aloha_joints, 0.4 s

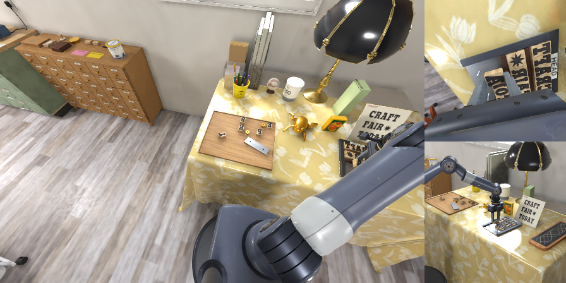R joints 42 68 46 0 65 -125, 523 -416 68, 1 0 -100, 99 -12 1, 41. Torso joints 498. Base. Camera 10 171 751, 54 15 -83, 26 -96 0
[0.734, 1.184, 0.810, 0.006, 1.141, -2.189, 0.37, 0.498, 0.000, 0.000, 0.000]

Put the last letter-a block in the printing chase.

[0.737, 1.220, 0.810, 0.006, 1.107, -2.198, 0.32, 0.498, 0.000, 0.000, 0.000]
